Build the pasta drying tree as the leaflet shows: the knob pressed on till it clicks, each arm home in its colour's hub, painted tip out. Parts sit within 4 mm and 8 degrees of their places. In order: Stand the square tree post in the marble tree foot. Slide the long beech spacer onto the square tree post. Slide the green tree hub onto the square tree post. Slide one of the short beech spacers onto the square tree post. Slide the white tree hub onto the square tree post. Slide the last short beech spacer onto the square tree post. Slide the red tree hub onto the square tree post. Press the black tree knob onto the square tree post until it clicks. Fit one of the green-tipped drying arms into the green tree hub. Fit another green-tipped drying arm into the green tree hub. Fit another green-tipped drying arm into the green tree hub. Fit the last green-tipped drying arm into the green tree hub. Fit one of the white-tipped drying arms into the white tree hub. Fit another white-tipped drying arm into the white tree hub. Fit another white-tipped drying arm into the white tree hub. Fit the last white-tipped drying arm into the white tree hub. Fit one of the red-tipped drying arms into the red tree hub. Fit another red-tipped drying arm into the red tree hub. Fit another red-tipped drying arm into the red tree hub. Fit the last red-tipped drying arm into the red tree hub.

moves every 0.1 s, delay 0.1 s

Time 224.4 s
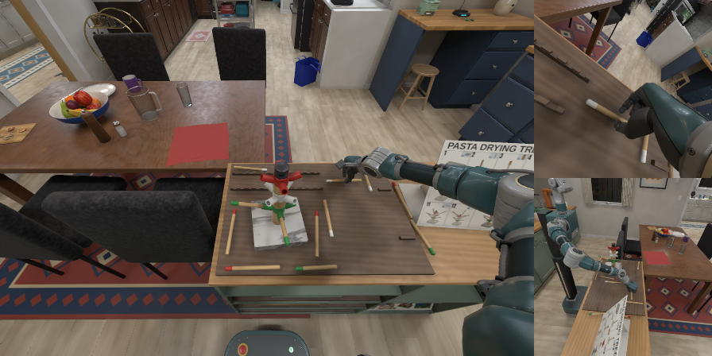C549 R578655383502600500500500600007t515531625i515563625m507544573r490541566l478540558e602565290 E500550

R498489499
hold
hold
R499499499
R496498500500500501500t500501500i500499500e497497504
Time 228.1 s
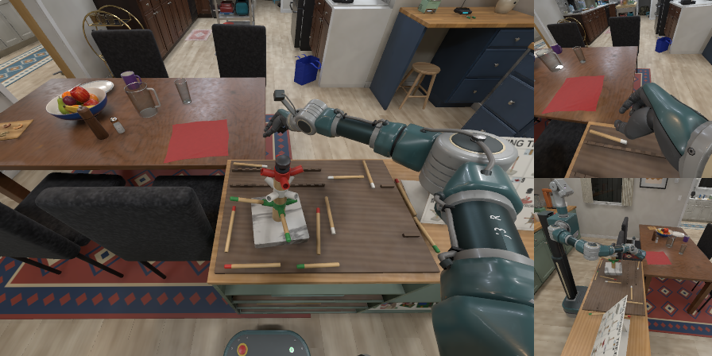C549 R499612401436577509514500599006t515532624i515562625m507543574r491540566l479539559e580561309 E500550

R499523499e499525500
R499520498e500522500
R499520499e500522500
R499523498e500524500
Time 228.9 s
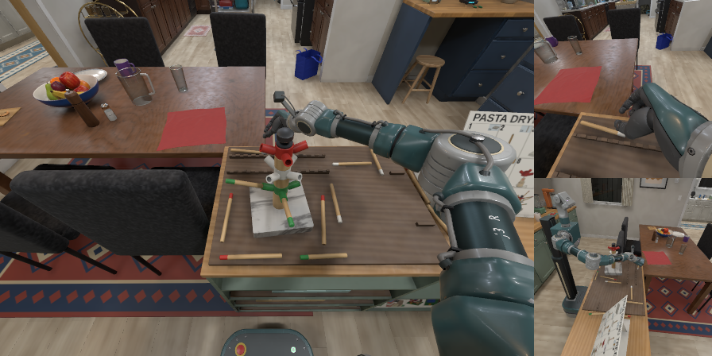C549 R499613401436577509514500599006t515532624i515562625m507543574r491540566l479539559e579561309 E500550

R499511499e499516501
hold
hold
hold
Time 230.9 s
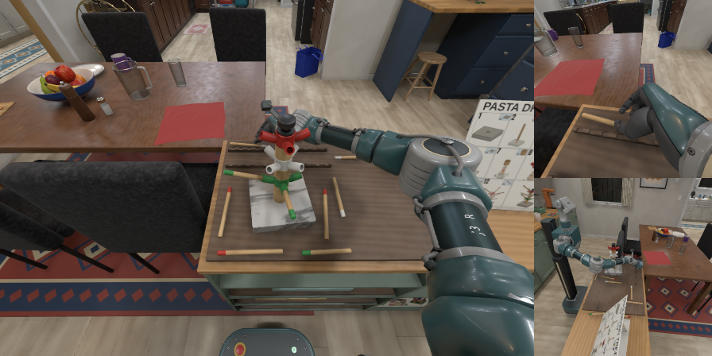C549 R491619401437577509513499599006t515532624i515562625m507543574r491540566l479539559e573565311 E500550

hold
hold
R498506497
R498512496499500499500
R498514496
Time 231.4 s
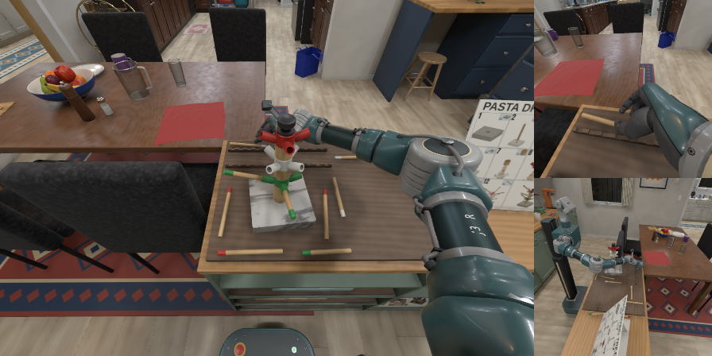C549 R491620401437577509513499599006t515532624i515562625m507543574r491540566l479539559e573566311 E500550

R499510499
R499507500e496502501
R499505501e495499502
R499504501
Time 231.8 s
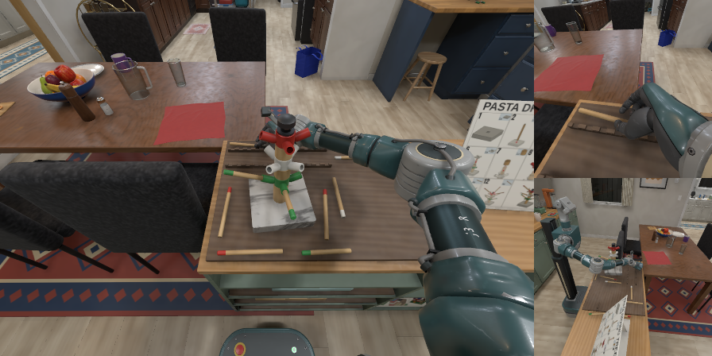C549 R491625401437578508513500599006t515532624i515562625m507543574r491540566l479539559e572568311 E500550

R499503500
hold
R499501499
R499501499
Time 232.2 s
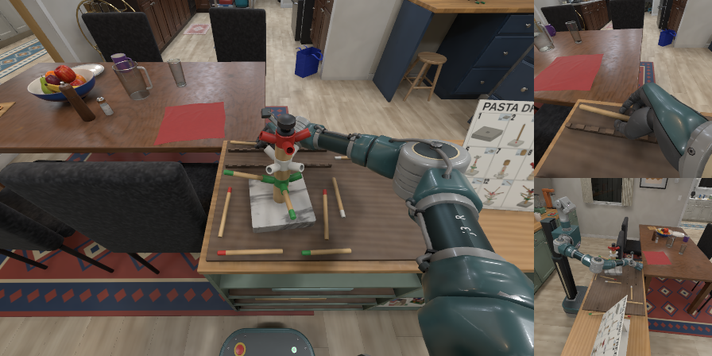C549 R491626402437578508513500599006t515532624i515562625m507543574r491540566l479539559e571568312 E500550

hold
hold
Rt499504500i500496500
hold
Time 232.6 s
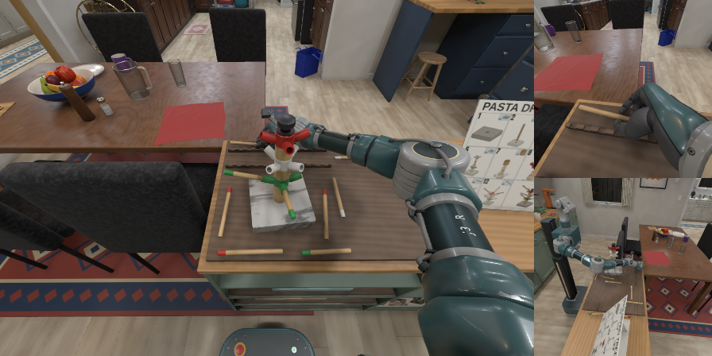C549 R491626402437578508513500599006t515532624i515562625m507543574r491540566l479539559e571568312 E500550

Ri500496500
Rt500505500i501496500
Rt499506500i500496500
Rt499504500i500498500
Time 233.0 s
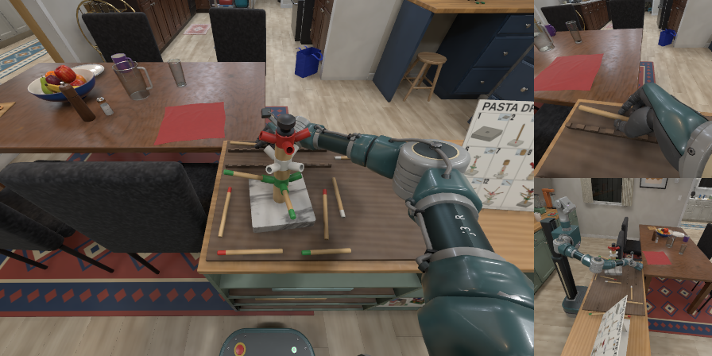C549 R491626402437578508513501599002t516533625i516558625m507543574r491540566l479539559e571568312 E500550

Rt500505498i501496499
Rt500508496i501493497m500500497r500500497l500500498
Rl501500497
Rt499510497i501492497m500500497
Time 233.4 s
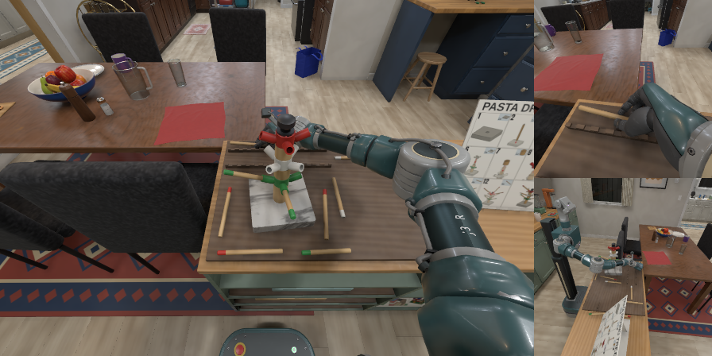C549 R491626402437578508513501599000t516534625i516556626m507543573r491540565l479539559e571568312 E500550

Ri501492498m500500497r499500497l501501497
Rm500500497
Rm500500497r500500497l500500498
R500501499m500500497r500500497l500500498
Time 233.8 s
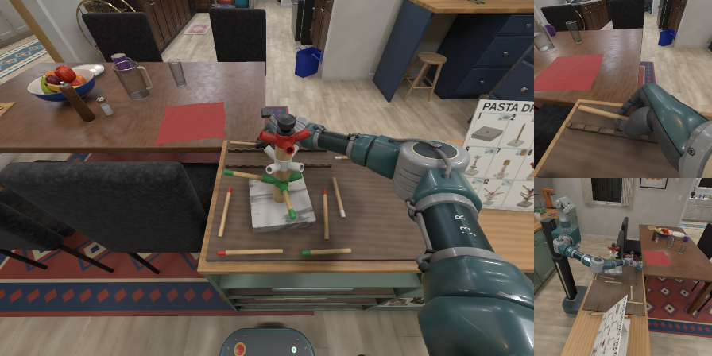C549 R491626402437578508513500599000t516535624i516556626m507543569r490540561l479540555e571568312 E500550

R502501499
R505500499m500500497r500501498l500501499
R510500499500499500500
R515500499501498500500
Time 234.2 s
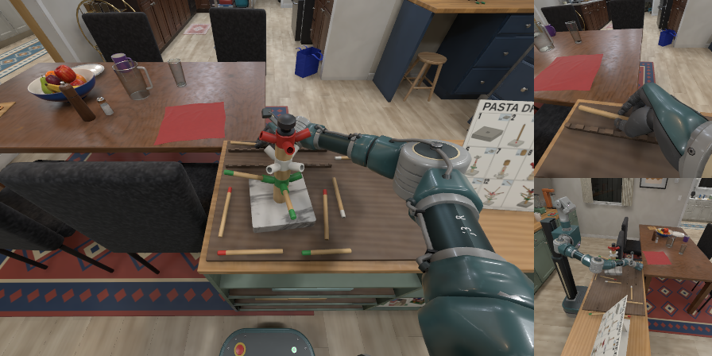C549 R492626402437577508513500599000t516535624i516556626m507543566r490540559l479540553e571568312 E500550

R521500499501496500500m500501499r499501499l500501499
R525500499500495500500
R527500500500495500500
R526500499500496499500
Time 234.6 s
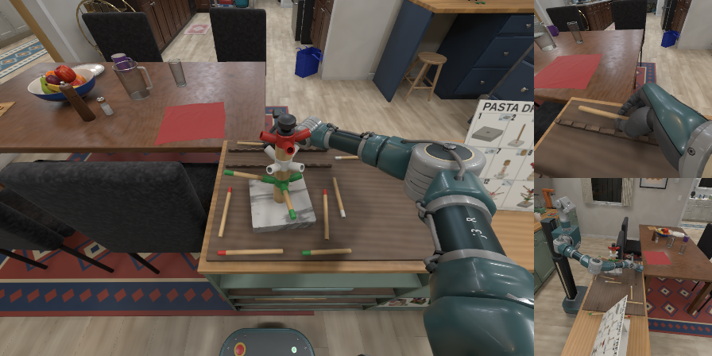C549 R499626402437577505508500600000t516535624i516556626m507544564r490542558l478541552e576567310 E500550

R525500499500497499500
R526500499500497499500
R527500499
R527500498500498500500
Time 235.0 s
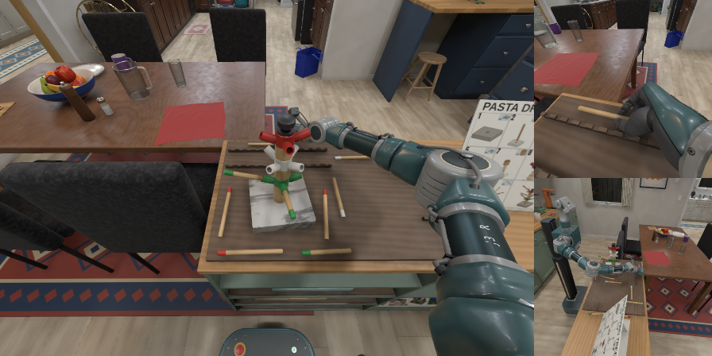C549 R510626402437578502503500600000t516535624i516556626m507545564r490542558l478541552e581570306 E500550

R527500499e510506492
R526501499501499500500e509505493
R525501499
R524501498
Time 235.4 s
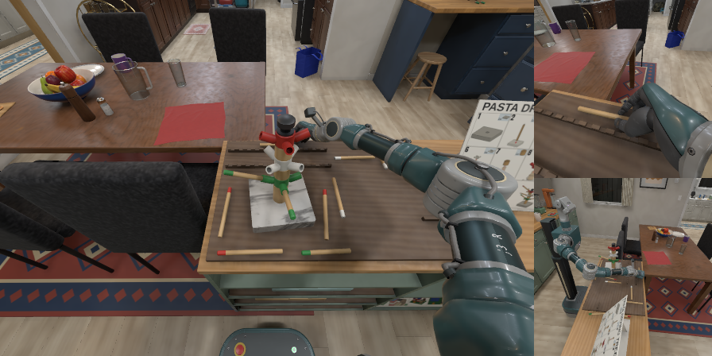C549 R520626402436577501501500600000t516535624i516556626m507545564r490542558l478541552e586572303 E500550

R527501498
R528501498
R528501499
R526501499
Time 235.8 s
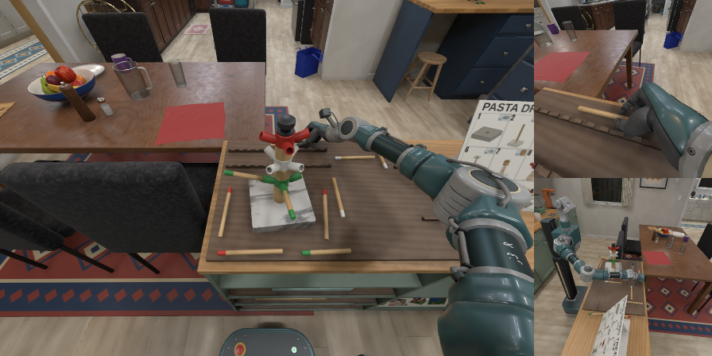C549 R531626401436577501501500600000t516535624i516556626m507545564r490542558l478541552e590574299 E500550

R525501499
R525501498
R527501498
R528501498
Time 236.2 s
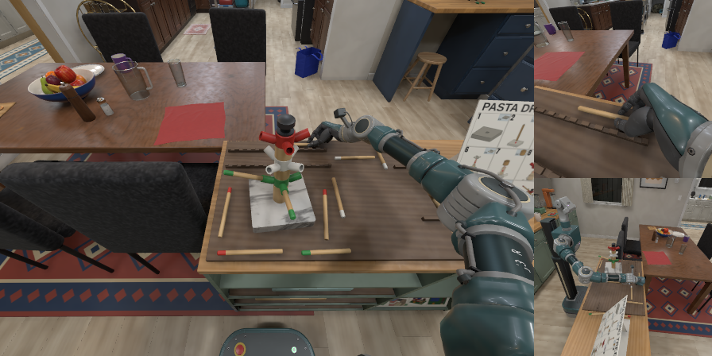C549 R541626401436577501500500600000t516535624i516556626m507545564r490542558l478541552e592576297 E500550

R528501499499500499500e502500498
R526501499e501499499
R526501499e500501499
R525501498e500503499
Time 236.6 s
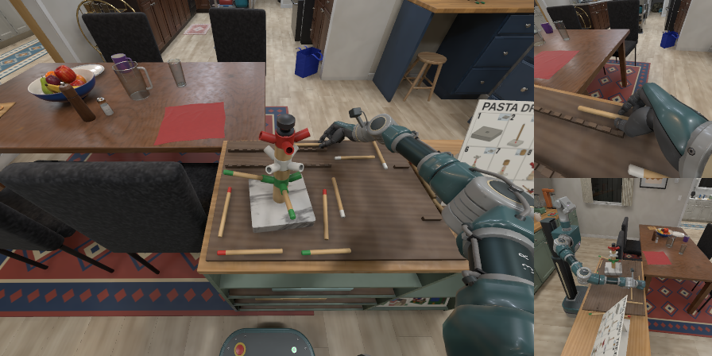C549 R552626401436577500500500600000t516535624i516556626m507545564r490542558l478541552e594575296 E500550

R526501498e500501498
R527501498
R528501499
R526502498
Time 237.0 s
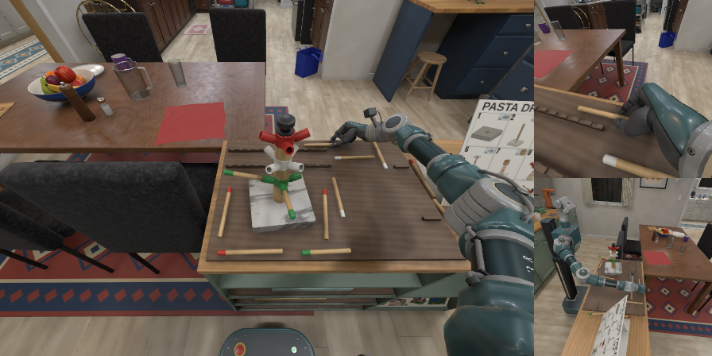C549 R563626401436577500500500600000t516535624i516556626m507545564r490542558l478541552e595576295 E500550

R525502498t498508498i502491497r500501500
R524502498
R519502498
R513502498
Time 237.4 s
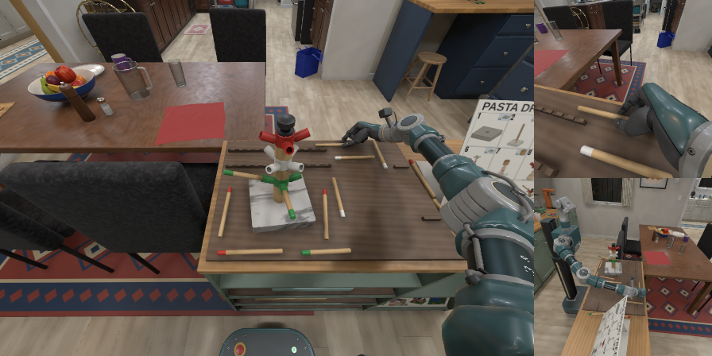C549 R573626401436577500500500600000t517535625i517556626m507545564r490542558l478541552e593576296 E500550

R506502498
R502502499
hold
hold
